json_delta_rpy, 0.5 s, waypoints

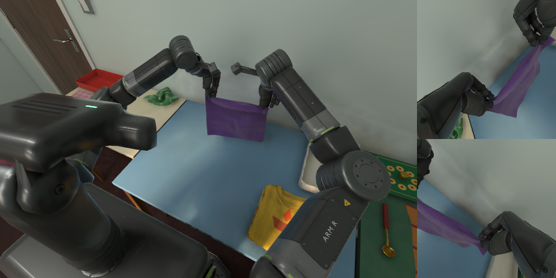R 625 -88 266, 0 0 -100, 100 9 0, 1, tips 15 34 125, 25 49 125, 3 52 126, -13 47 121, -28 49 109. L 611 114 266, -1 0 -100, -97 25 1, 0, tips 16 -35 125, 25 -48 125, 4 -50 125, -13 -47 122, -28 -49 109. Base. Camera 38 -190 725, 58 34 -74, 45 -89 -5

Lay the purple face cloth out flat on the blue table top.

{"right": {"position": {"x": 18.4, "y": 9.5, "z": 46.5}, "rotation": {"roll": -0.4, "pitch": 0.0, "yaw": -2.5}, "grip": 0.00, "thumb": {"thumb_x": 3.0, "thumb_y": 25.7, "thumb_z": -10.1}, "index": {"index_x": -5.1, "index_y": -12.4, "index_z": -5.0}, "middle": {"middle_x": 1.0, "middle_y": -7.9, "middle_z": -4.0}, "ring": {"ring_x": 0.0, "ring_y": -0.2, "ring_z": -0.1}, "little": {"little_x": 0.1, "little_y": 0.0, "little_z": 0.0}}, "left": {"position": {"x": 33.1, "y": 11.2, "z": 47.6}, "rotation": {"roll": -0.1, "pitch": -0.3, "yaw": -4.2}, "thumb": {"thumb_x": 1.5, "thumb_y": -25.8, "thumb_z": -10.0}, "index": {"index_x": -5.8, "index_y": 11.8, "index_z": -5.1}, "middle": {"middle_x": 0.7, "middle_y": 4.8, "middle_z": -2.2}, "ring": {"ring_x": 0.0, "ring_y": -0.7, "ring_z": -0.1}, "little": {"little_x": 0.2, "little_y": -0.5, "little_z": 0.0}}, "base": {"forward": -0.1, "left": -0.2, "turn_left": 0.0}}
